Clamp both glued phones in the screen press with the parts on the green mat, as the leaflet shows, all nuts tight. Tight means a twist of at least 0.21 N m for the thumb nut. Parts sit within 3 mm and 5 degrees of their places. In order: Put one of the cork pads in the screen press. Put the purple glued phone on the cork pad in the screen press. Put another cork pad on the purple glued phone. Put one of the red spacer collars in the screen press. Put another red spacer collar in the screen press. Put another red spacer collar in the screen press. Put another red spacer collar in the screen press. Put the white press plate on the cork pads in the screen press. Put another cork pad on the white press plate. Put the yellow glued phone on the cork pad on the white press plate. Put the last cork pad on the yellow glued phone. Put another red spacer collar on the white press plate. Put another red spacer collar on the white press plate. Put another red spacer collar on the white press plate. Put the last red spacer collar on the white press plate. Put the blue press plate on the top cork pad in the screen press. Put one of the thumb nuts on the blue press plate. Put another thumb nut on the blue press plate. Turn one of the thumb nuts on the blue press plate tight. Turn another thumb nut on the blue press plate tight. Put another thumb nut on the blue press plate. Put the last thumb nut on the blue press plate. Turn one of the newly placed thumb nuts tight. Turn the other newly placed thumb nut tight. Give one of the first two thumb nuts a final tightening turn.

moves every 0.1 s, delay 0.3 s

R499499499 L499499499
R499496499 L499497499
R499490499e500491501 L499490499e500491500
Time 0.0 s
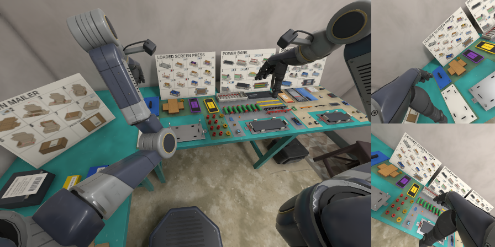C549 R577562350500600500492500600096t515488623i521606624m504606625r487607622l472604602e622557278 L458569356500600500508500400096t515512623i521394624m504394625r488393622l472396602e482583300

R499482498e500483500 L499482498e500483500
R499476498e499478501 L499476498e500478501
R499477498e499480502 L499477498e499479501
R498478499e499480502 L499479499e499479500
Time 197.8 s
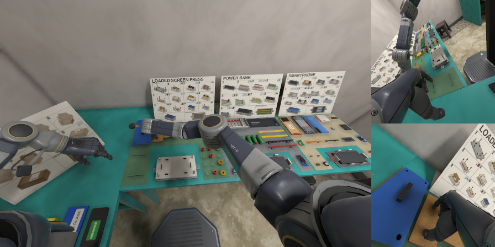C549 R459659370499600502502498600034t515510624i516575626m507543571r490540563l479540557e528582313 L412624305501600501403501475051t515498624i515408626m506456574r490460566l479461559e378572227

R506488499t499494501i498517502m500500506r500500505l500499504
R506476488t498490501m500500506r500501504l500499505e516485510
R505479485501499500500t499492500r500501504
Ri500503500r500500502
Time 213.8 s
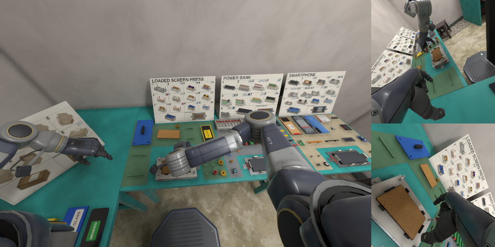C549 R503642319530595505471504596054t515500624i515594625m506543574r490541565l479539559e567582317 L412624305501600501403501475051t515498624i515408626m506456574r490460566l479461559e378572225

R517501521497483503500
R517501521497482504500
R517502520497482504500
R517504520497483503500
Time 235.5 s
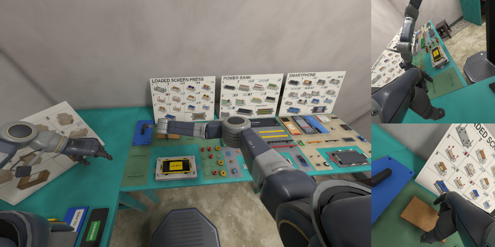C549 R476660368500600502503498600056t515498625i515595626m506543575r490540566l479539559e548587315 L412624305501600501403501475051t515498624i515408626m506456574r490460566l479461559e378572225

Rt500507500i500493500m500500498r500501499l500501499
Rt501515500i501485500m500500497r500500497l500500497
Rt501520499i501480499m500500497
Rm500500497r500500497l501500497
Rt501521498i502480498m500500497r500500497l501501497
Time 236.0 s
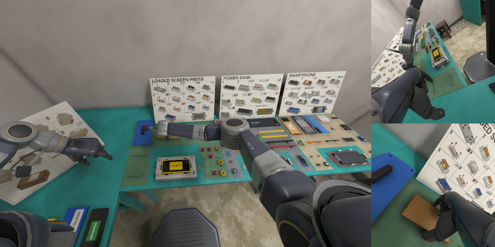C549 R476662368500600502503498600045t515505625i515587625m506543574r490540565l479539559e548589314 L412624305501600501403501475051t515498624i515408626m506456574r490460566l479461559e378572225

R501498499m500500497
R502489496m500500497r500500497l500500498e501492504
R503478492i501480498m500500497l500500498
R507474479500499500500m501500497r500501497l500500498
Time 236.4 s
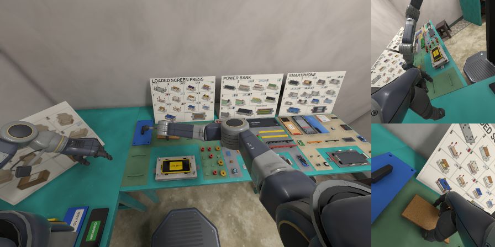C549 R476662368500600502503498600043t515506625i515585626m506543570r490540561l479539555e548589314 L412624305501600501403501475051t515498624i515408626m506456574r490460566l479461559e378572225

R510474465500498500500
R513475457500497500500m500500497l500501499e523493503
R514476453500497499500m500501498r499501499l500501499e521493502
R514480450499497499500e518496500
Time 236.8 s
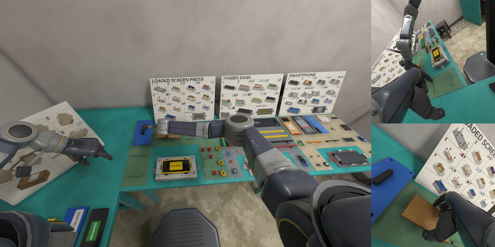C549 R478655364500600503502497600043t515506624i516585626m506543566r490540558l479540553e552585316 L412624305501600500403501475051t515498624i515408626m506456574r490460566l479461559e378572225

R514484449499497500500e515499499
R515490448500497500500m500501499r500501499l500501499e511502498
R515495448500497499500e507506497
R515499450499497499500e504507497
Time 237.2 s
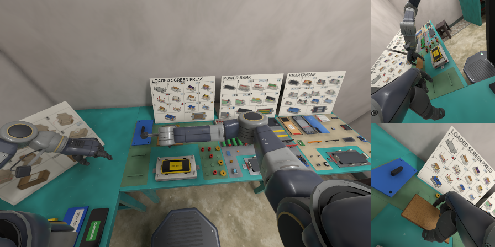C549 R483645344500600503497497600043t515506624i515585626m507544564r490541557l479541552e562583317 L412624305501600501403501475051t515498624i515408626m506456574r490460566l479461559e378572225

R513502454e501507498
R509507467499498500500
R505513481
R503512492
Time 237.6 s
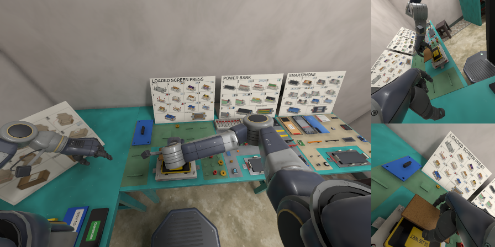C549 R489642322499600503493497600044t515506624i515585626m507545563r490542556l478542551e566585316 L412624305501600501403501475051t515498624i515408626m506456574r490460566l479461559e378572225

R502507497
R501503499
hold
hold
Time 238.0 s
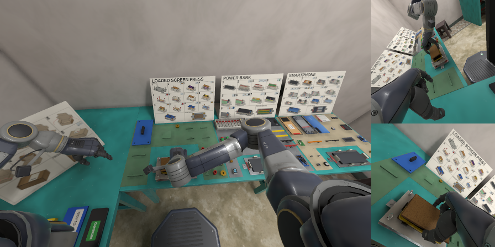C549 R491646312499600502491498600044t515506624i515585626m507545563r490542556l478542551e566588314 L412624305501600501403501475051t515498624i515408626m506456574r490460566l479461559e378572226

hold
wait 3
R501503499
R500507499
R500508499
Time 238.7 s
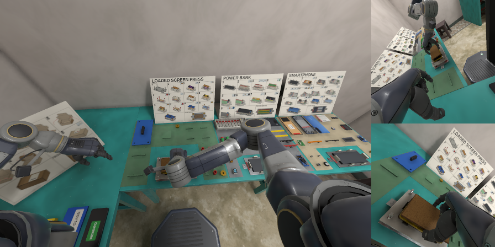C549 R492647312499600502491498600044t515506624i515585626m507545563r490542556l478542551e566589314 L412624305501600501403501475051t515498624i515408626m506456574r490460566l479461559e378572226

R501508499t501516499i501485499r500501500
R501506499t500505500i500495500
R501504499t500499500i500501500r500499500
R501502499t500498500i500502500r500499500
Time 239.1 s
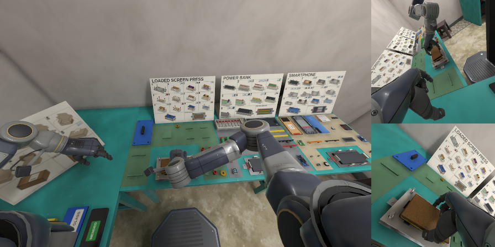C549 R491650312499600502491498600044t515506624i515585626m507545563r490542556l478542551e566590314 L412624305501600501403501475051t515498624i515408626m506456574r490460566l479461559e378572226

Rt500497500i500503500e499497501
Rt500496500i500504500
Rt500496500i500505500m500499505r500500503l500499503
Ri500504500m500499506r500499503
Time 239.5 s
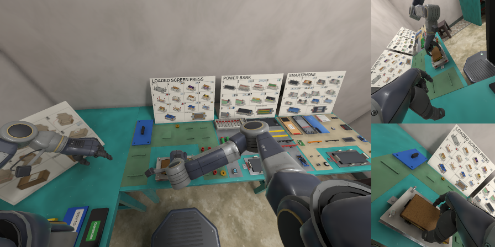C549 R491652312499600502491498600047t515504624i515588626m507545563r490542556l478542551e566591313 L412624305501600501403501475051t515498624i515408626m506456574r490460566l479461559e378572226

R501498499m500500506r500499507l501498506
R502489500m500500506l500499503
R503479501500498500500t500504500i500497500m500500506r500499506l501499505
R505477503500493500500t500512500i500489500
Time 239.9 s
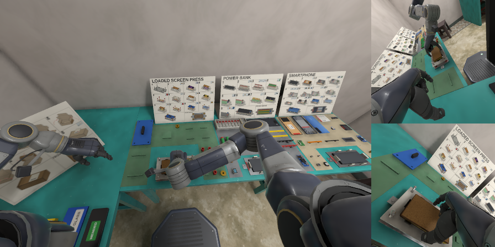C549 R491652312499600502491498600053t515500624i515593626m507544568r490541559l478541553e566590313 L412624305501600501403501475051t515498624i515408626m506456574r490460566l479461559e378572226

R509481505499489501500t500512500i500489500e523480503
R512489507499485501500t500511500i500490500l500500501e532478500
R514496508498482501500t500510500i500489500e536479495
R514499509498481501500t500510500i500488500e538479492
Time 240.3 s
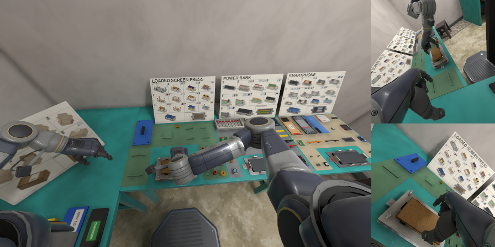C549 R493644313499600502484498599043t515507624i515586626m507544574r490540566l479539559e569587314 L412624305501600501403501475051t515498624i515408626m506456574r490460566l479461559e378572226

R514500509498482501500t500509500i500493500e536478491
R513499509498482501500t500503500
R513499509498481502500t500503499i500493498m500500499
R514500509498481502500t500501500i500497500m499500500
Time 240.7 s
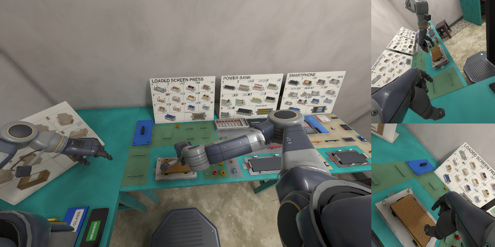C549 R498642317498600499458500591024t515520625i515572626m507544574r490540566l479539559e584577313 L412624305501600501403501475051t515498624i515408626m506456574r490460566l479461559e377572225

R514500509498482501500t500504499i500495499e516467493
R514499509498482501500t501511498i501490498m500500498r500501498l500500498e508461496 Le500501501
R513499509498482501500t500502500i500498500m500500501r500501500l501500500e501458498
R511499507499484501500t499498501i499504501m500500501r500500501l500500501e493457501
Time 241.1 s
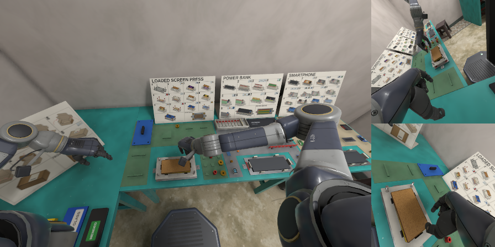C549 R504642321498600495434502575018t515523624i515568625m506544574r490540566l479539559e597567308 L412624305501600501403501475051t515498624i515408626m506456574r490460566l479461559e377572225

R510500505499485501500t499495501e479453505
R509500507499487501500e476459505
R507499508500491501500e504499497
R506499505500492501500e527529490
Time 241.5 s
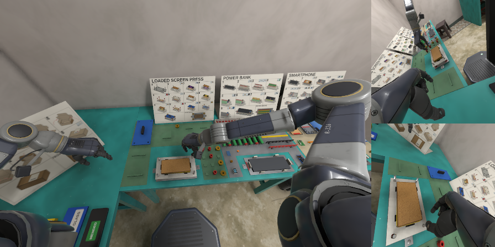C549 R509642325499600492417504556014t515526624i515566625m506544574r490540566l479539559e597549307 L412624305500600501403501475051t515498624i515408626m506456574r490460566l479461559e377572225

R507499502499491501500e524533490
R507499502499491501500e518529491
R508500504499488500500e517534490
R511500507498484500500e514537490
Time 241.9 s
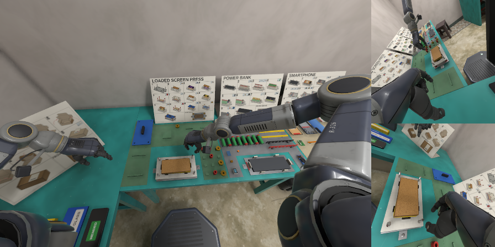C549 R512642328499600491410503543016t515525624i515568625m506544574r490540566l478539560e598545306 L412624305501600501403501475051t515498624i515408626m506456574r490460566l479461559e378572225

R513500509498482501500e509531492
R513499509499481501500
R513499509499481501500
R513500509498481501500
